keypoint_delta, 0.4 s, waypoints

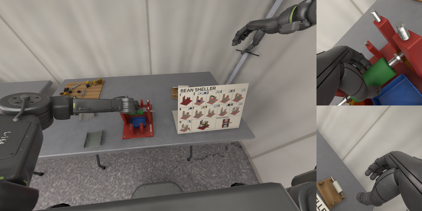R 313 176 441, -13 96 26, -40 -29 87, 35, tips 12 15 105, 18 63 105, 3 63 105, -11 64 102, -23 65 92. L -136 558 417, 1 100 0, 6 0 -100, 32, tips 12 -17 104, 18 -61 105, 3 -62 106, -10 -62 102, -23 -74 92. Base. Camera 1406, 0 77 64, 100 0 0

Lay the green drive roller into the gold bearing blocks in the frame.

R500500500500500499500500499t500500500r500500500l500500500 L502502502498501515497501486t502471490i500516496m500509497r500505499l500500500 B500500500
